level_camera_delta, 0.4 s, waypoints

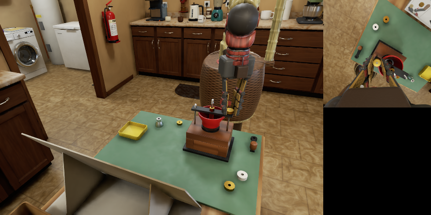R 212 369 599, 0 100 1, -99 0 -13, 24. Camera 1399, -3 51 86, 100 5 0

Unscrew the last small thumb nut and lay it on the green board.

R501499500500394499495
